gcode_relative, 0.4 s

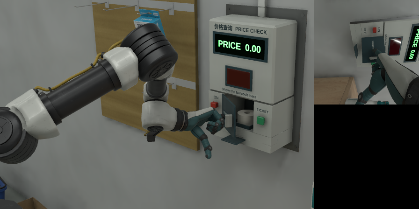R 416 -648 1065, -17 -76 -62, 85 -44 30, 96, tips 15 -36 106, 27 143 97, 5 40 64, -10 38 58, -20 34 58. Camera -823 -523 1612, 94 4 -33, 3 -100 -4

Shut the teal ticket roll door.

G91 G1 X17.0 Y-34.2 Z-1.6 A-1.6 B-0.7 C1.1 S96.0
M100 (little) -0.9 2.7 -2.7
